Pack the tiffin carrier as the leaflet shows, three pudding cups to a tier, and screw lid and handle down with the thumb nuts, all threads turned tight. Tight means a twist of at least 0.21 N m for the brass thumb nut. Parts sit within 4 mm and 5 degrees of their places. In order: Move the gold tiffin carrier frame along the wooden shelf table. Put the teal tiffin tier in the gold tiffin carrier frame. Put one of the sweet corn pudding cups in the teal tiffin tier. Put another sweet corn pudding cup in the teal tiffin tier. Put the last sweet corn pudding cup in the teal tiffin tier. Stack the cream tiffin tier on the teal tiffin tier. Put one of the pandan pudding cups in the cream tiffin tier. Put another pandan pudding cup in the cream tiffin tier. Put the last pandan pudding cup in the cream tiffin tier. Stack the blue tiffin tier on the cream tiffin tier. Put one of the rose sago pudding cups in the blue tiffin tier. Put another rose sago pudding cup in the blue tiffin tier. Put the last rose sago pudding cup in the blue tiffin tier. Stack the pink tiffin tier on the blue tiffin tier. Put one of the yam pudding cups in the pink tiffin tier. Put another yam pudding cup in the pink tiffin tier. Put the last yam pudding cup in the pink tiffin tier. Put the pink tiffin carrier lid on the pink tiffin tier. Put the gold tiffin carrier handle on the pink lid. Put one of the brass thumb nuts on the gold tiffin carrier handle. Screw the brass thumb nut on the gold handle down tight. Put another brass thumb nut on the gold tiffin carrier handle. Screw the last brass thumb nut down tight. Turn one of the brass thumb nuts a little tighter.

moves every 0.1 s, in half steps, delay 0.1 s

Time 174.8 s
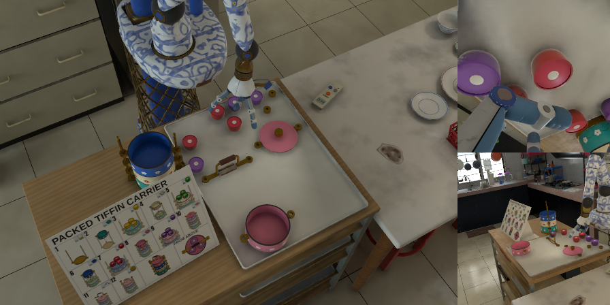C557 R508838517490597480457477412130t500528608i583548640m417547640e488702550

Ri484491508m516491508
Ri484491507m516491507
Ri484491506m516490506
Rt500500497i484490505m516490505
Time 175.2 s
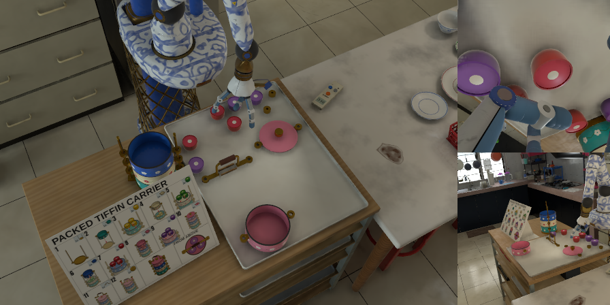C557 R508838517490597480457477412106t500529608i567539648m434538648e488702550

Rt500500496i486492503m513492503
Rt500499497i489494501m510494501
Rt500499498i492496500m507496500
Rt500499497i494496499m505497499
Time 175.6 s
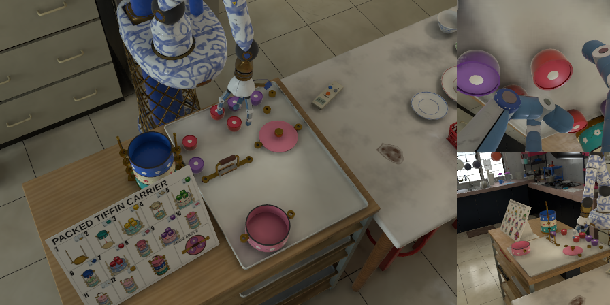C557 R508838517490597480457477412081t500528605i551529651m449529651e488702550

Rt500500496i494496499m505497499
Rt500500496i494497499m505497499
R498502499i494497499m505497499
R499514498i495497498m505497498
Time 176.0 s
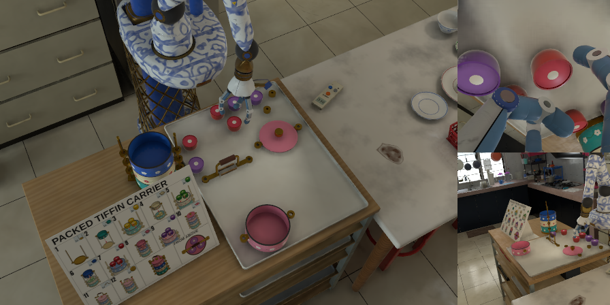C557 R508838517490597480457477412071t500528600i544525650m455526650e488702550

R499528498i495497498m505497498
R496532493t500500501i495497498m505498498
R495526488i496498498m505498498
R496514491t500500502
